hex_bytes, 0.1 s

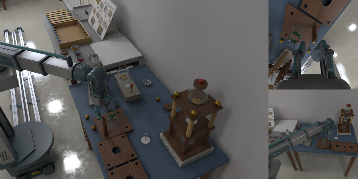R -162 821 748, 1 100 1, -54 2 -84, 42. Camera 1011, 0 67 75, 100 1 0

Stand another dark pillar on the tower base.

7237647CC7F38077FF90B
